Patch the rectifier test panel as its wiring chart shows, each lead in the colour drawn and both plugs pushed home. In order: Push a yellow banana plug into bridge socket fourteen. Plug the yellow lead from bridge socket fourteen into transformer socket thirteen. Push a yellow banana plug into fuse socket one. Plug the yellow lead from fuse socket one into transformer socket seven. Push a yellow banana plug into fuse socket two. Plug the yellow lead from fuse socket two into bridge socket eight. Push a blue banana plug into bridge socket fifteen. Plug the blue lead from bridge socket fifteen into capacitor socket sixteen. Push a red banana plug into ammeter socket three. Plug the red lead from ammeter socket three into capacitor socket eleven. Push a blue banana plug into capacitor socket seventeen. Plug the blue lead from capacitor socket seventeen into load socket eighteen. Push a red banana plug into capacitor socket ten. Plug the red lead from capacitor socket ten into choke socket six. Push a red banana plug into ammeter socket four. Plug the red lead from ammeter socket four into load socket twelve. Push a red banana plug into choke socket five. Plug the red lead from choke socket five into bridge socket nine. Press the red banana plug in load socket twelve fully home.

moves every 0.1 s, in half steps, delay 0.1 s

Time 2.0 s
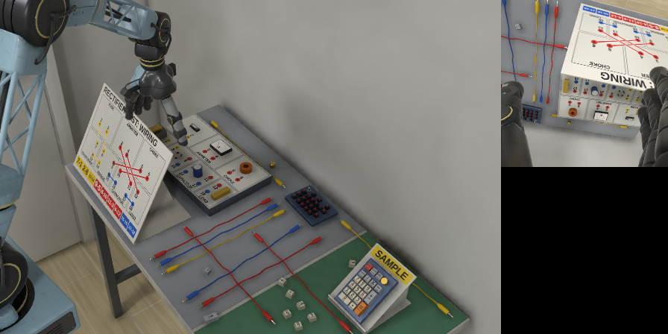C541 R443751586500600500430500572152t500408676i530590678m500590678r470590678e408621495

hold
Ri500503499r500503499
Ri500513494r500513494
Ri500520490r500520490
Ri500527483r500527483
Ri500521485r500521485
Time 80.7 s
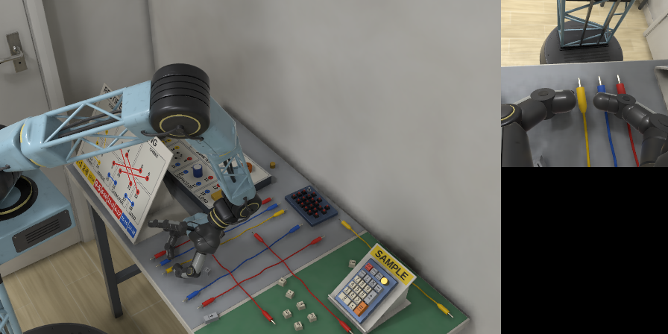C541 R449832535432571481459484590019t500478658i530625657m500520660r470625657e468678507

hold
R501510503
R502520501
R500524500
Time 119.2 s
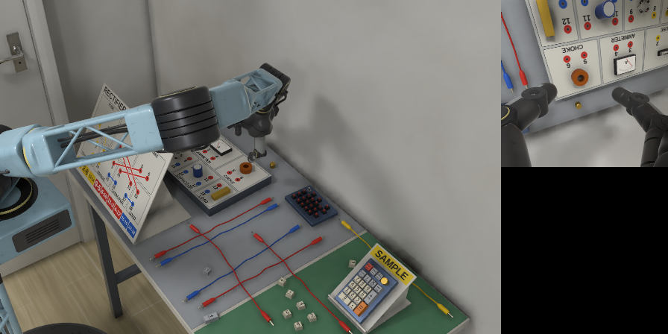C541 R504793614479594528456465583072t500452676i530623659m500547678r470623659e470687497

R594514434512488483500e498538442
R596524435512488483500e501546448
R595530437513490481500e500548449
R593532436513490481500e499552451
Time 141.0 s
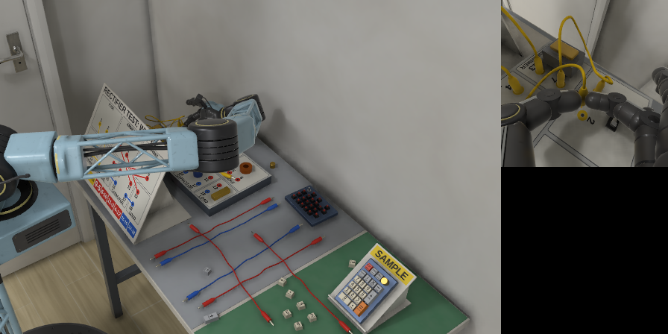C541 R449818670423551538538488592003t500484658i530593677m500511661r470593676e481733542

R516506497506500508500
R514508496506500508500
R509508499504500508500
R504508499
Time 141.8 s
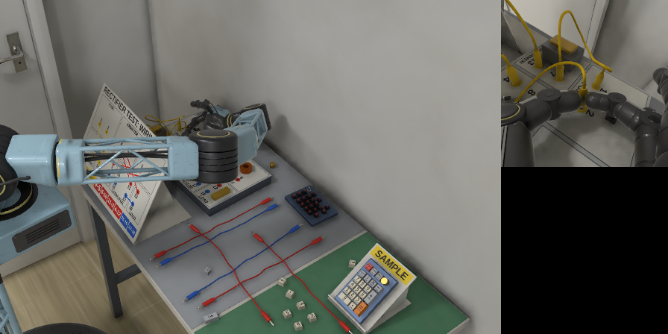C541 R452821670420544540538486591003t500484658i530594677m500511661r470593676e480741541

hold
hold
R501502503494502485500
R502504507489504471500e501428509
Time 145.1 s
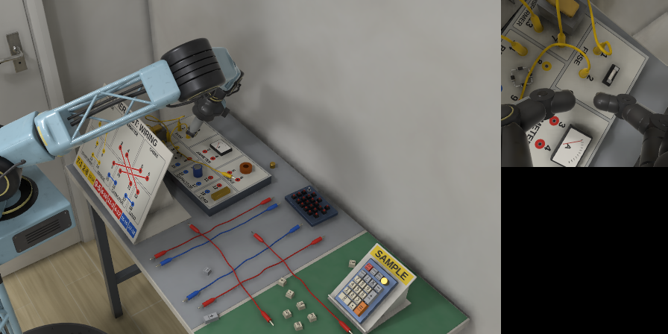C541 R460810664463588530539486591020t500477658i530620661m500521660r470621660e470685549

Ri500503498e502504501
hold
Rr500501499
R506496489496502492500
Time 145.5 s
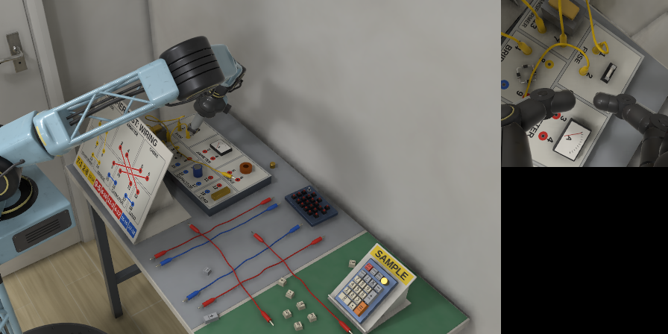C541 R460809664462588529538486591020t500477658i530624658m500521660r470624658e470686549

R517490468488506479500i500501499
R524484449480510470500
R527484444480512466500
R530488443480512464500i500502498
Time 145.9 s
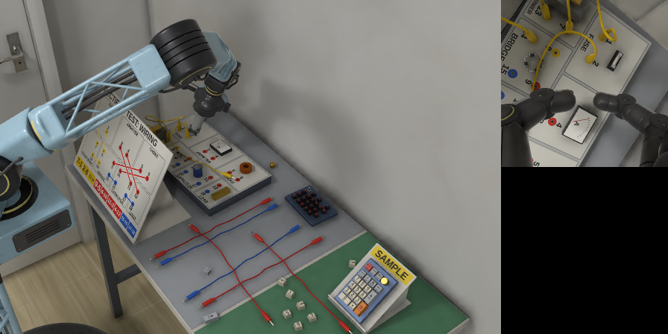C541 R464808657476594523541488590020t500477658i530623658m500521660r470625657e460669553

R530490443480512464500
R528492442480512464500e414416555
R530496443480512464500e411428563
R531500439481512462500e415440564
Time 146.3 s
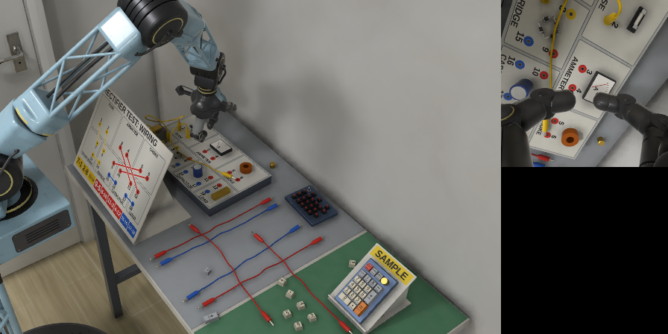C541 R471806645501599512546489588020t500477658i530623659m500521660r470625657e444652563

R531502439482512460500e426454562
R530508441484512461500e441472556
R530512443485512463500e452486556
R527520446485512463500e452496568
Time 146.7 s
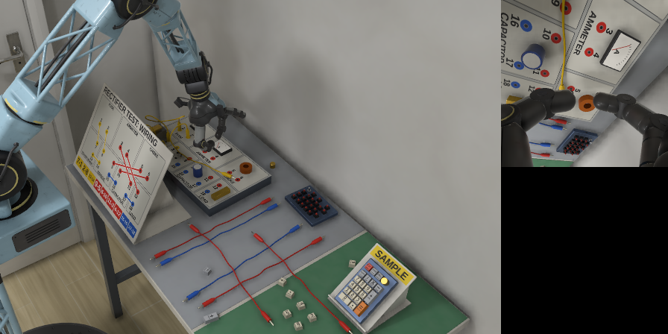C541 R478807633526596500550486585020t500477658i530623659m500521660r470625657e433646572

R525528451487512464500
R520538460488510466500
R517546470490506473500
R511552479493504483500
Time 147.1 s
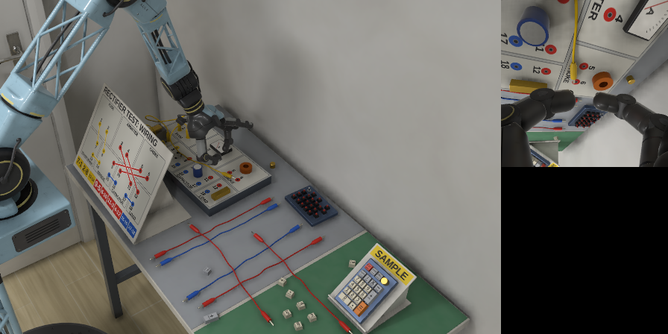C541 R483813623546588490553481583020t500477658i530623659m500521660r470625657e426649587

R506558489
R501550498
R498528499
hold
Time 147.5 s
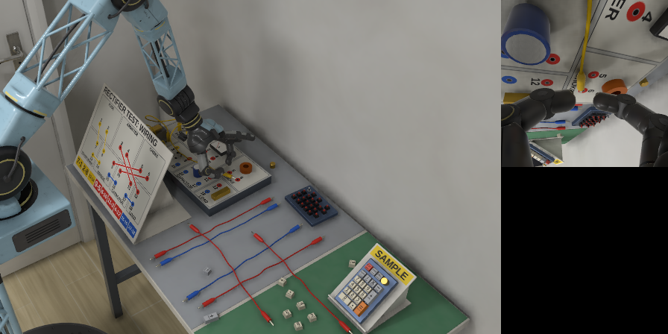C541 R484823621551585488553480582020t500477658i530623659m500521660r470625657e428656594

hold
hold
R503510499
R504520499
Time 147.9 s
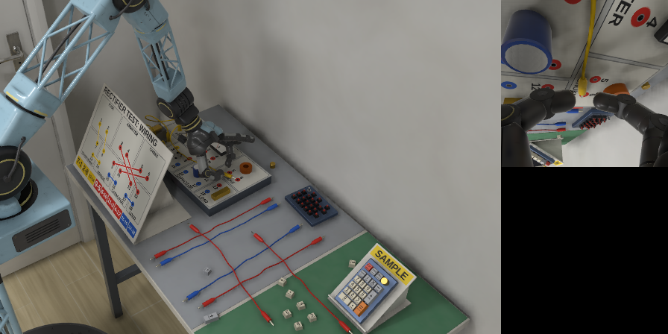C541 R484823621551585488553480582020t500477658i530623659m500521660r470625657e428656594

R504526499
R502522501
R500512500501500498500
Rt500501500i500502498m500498500
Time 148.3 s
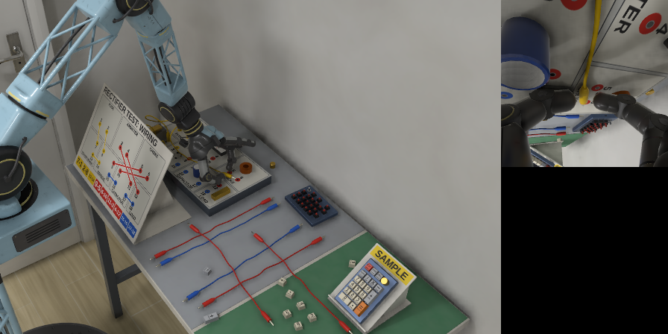C541 R485827621551585487553480582019t500478657i530623659m500521660r470625657e429659596

Rt500504501m500495500
Rm500495500
Rm500495500
R501506504t500503501m500495500
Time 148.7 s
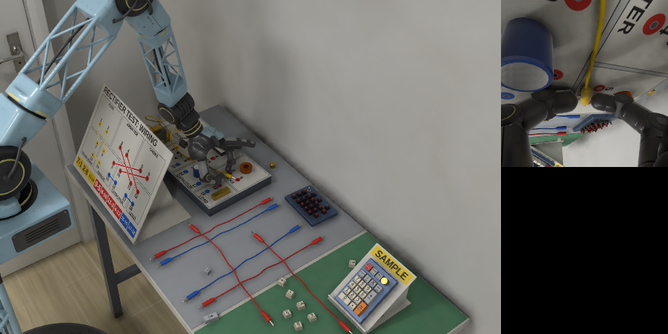C541 R485827620551585487553481583012t500480657i530622659m500516660r470625657e429659596

Rt500503501m500495500
Rt500504501m500495500
Rm500501500
Rt500504500
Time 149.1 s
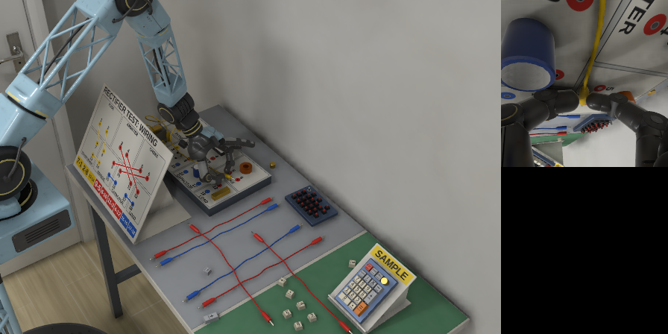C541 R485827620551585487553481583005t500482658i530622659m500511660r470625657e429659596

R503506505t500504500
Rt500504500
Rt500504501
Rt500504501
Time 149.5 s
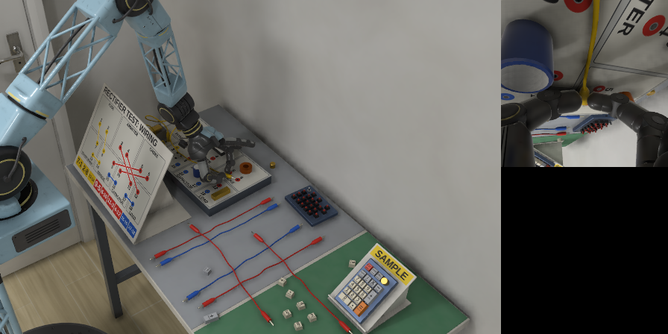C541 R485827621551585487553480583005t500485657i530622659m500514660r470625657e429660596

Rt500502499i500502498m500494497r500499501
Rt500508495i500499500m500482490r500494505
Rt500514490i500496503m500473482r500493506
R502504501t500517488i500493505m500471479r500492506
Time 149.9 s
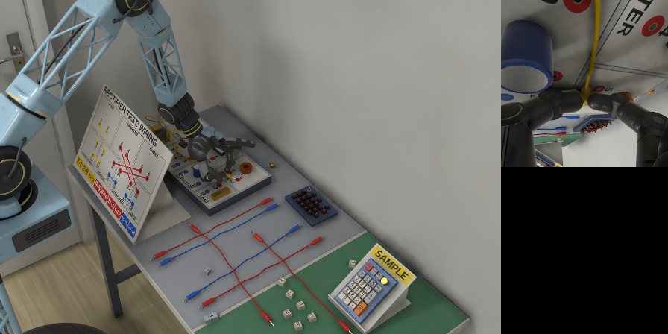C541 R485827621551585488553480583004t500486657i530619662m500513660r470621660e429660596

R502502501t500518488i500494504m500470479r500492506
Ri500497502r500492506
R502500501i500499500r500492505
R502500501m500470478r500492505
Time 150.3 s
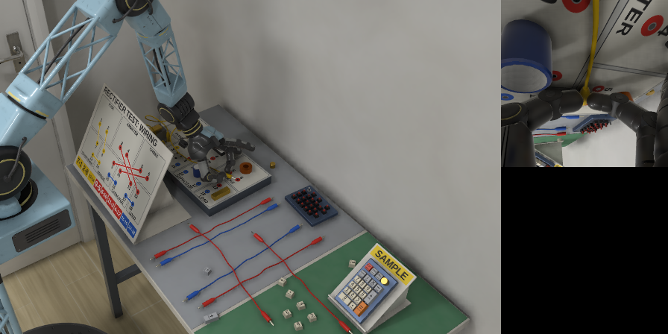C541 R485827621551585488553480582003t500486658i530606671m500513660r470612667e429659596

R502494501t500519487r500492505
R502484501t500517488i500504497m500473481r500492505
R500470500r500492504
R500462500t500514491i500503498m500478486r500491504
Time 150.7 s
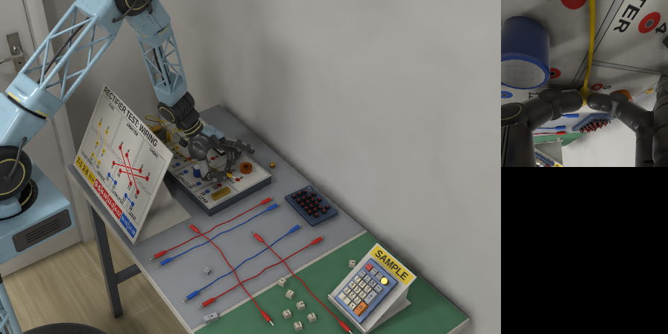C541 R485825621551585488553480582003t500486658i530602674m500512660r470602673e428657595

R500472500t500510493i500503498m500483490r500491504
Rt500509494i500504497m500485491r500493503
Ri500505497r500497501
hold
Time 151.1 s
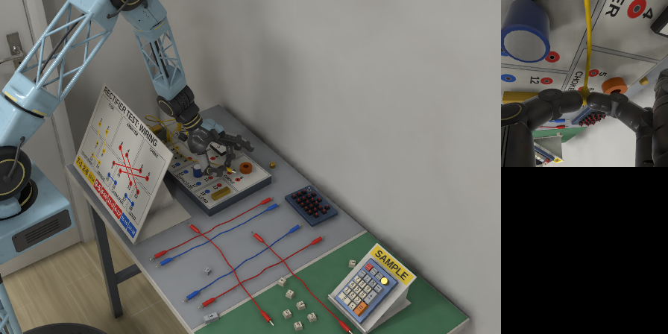C541 R485821621551585488553480582003t500486658i530600675m500512661r470592677e427655593

Ri500507496r500502499
R493482508502500507500
R484452522508500520500e505458441
R476428534513498530500t500510493m500484490r500502500e512442407
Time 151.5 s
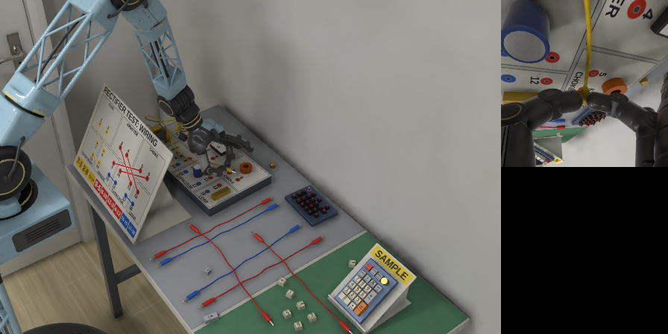C541 R484819622549586488553481582003t500486658i530607671m500512661r470593677e427651589

R475424538517498531500t500512492m500481489e520448397
R472430539515498530500t500514490m500478486
R477446532511500525500t500516489m500476484
R483462520509500518500t500517488m500473481
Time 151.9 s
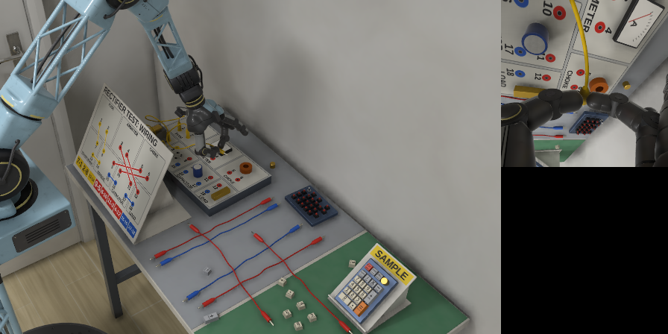C541 R478805630531595498556484581003t500486658i530607671m500512661r470595677e430643571

R489476515506500513500t500519486m500471478
R489476513506500513500t500518487m500472480r500499500
R487476513506500513500t500517488m500475483
R487476513505500510500
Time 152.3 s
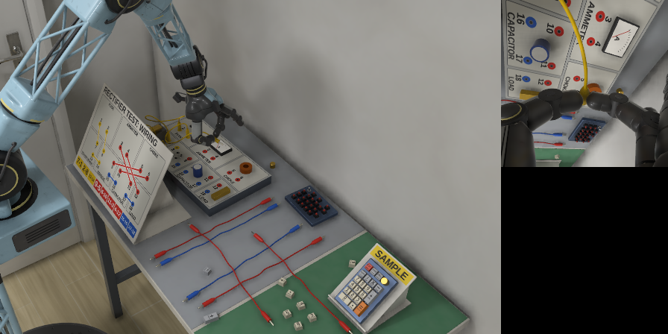C541 R475799633522597502557485581003t500486658i530607671m500512661r470594677e433641564

R487478515505498510500
R477464524507498517500t500513491i500497502m500479487r500495502
R468442533513498525500t500510493m500484491
R456424544516498533500t500513491i500499500m500480488r500499500e537506422
